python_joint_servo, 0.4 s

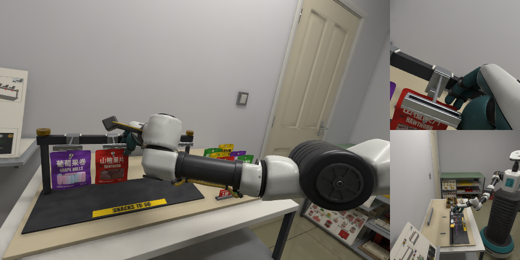R joints 62 -7 25 -66 -44 87, 793 -222 1013, 51 -17 -84, 59 -65 49, 6, tips 15 36 124, 24 58 126, 6 57 125, -10 41 64, -21 38 57. Torso joints 370. Base. Camera 444 200 1230, 30 -92 -24, -93 -34 14
arm.servo_j([1.074, -0.129, 0.440, -1.149, -0.768, 1.511])
arm.gripper.move(0.006)
arm.move_thumb(0.015, 0.036, 0.124)
arm.move_index(0.024, 0.058, 0.126)
arm.move_middle(0.006, 0.057, 0.125)
arm.move_ring(-0.010, 0.041, 0.064)
arm.move_little(-0.021, 0.038, 0.057)
torso.move(0.370)
base.move(0.000, 0.000, 0.000)

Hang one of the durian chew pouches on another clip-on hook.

arm.servo_j([1.068, -0.131, 0.479, -1.122, -0.784, 1.471])
arm.move_ring(-0.010, 0.040, 0.066)
arm.move_little(-0.021, 0.039, 0.059)
